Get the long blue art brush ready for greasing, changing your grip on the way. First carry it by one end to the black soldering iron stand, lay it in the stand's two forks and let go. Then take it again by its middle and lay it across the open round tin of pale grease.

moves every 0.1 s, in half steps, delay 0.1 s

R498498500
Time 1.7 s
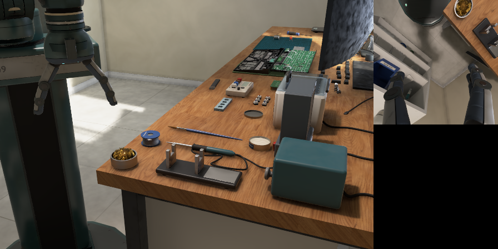C524 R452557399500600500592500539106t500437622i510562623m490562623e421461428

R498504500
R497518503e502518500
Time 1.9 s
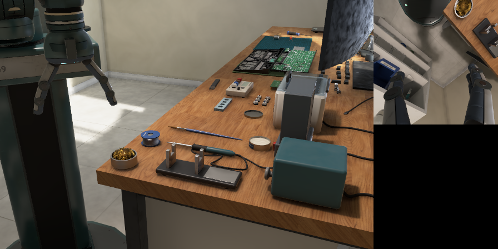C524 R452557399500600500592500539106t500437622i510562623m490562623e422461428

R497534503e500536500
R498546500e502544498
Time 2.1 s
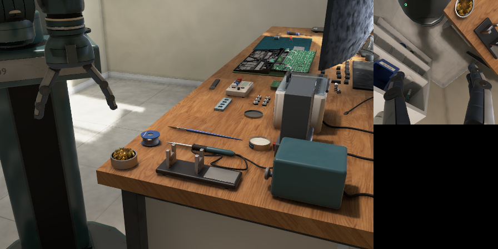C524 R452560400500600500592500539106t500437622i510562623m490562623e422462428

R498548500e505544495
R498544500e503542497
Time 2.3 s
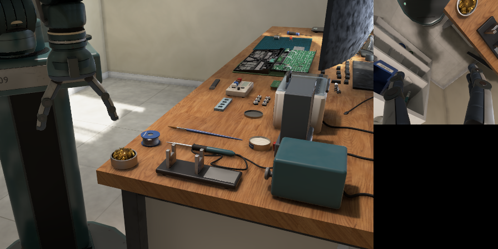C524 R452567400500600500592500539106t500437622i510562623m490562623e422469427

R498538500e500540500
R498532500e497538503
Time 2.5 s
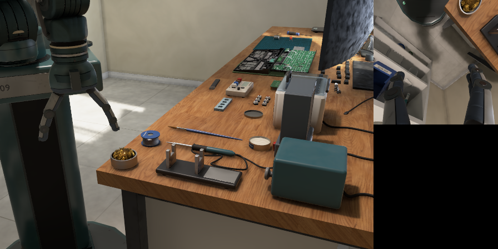C524 R452571399500600500592500539106t500437622i510562623m490562623e422474427

R496520501e493532508
hold
